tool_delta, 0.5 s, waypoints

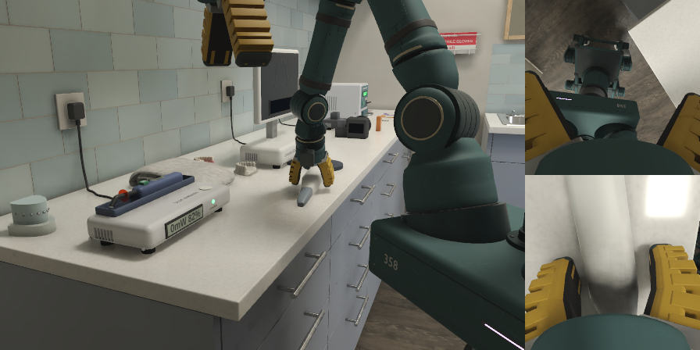R 120 283 1053, 8 95 29, 96 0 -27, 58. L -31 2 476, 0 100 0, -35 0 94, 87. Camera 308, 0 25 97, 100 1 0

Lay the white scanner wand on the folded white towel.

R500500500500500500467 L500500500500500500501
